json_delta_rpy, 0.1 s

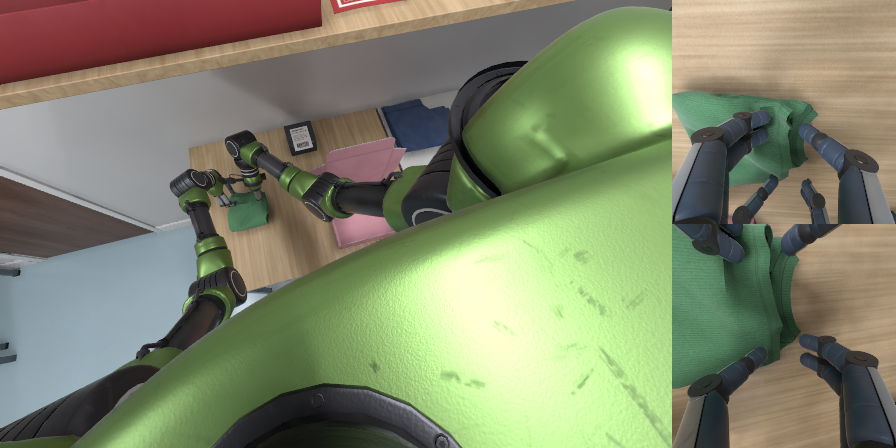R 603 -2 848, 22 7 -97, 93 -32 18, 34, tips 0 -27 145, 12 25 147, -12 25 146. L 632 102 845, -9 -10 -99, 91 -42 -4, 32, tips 0 25 145, 12 -24 146, -12 -24 146. Base. Camera 78 -29 1670, 26 -18 -95, -56 -83 0

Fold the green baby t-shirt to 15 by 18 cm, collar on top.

{"left": {"grip": 0.27}}
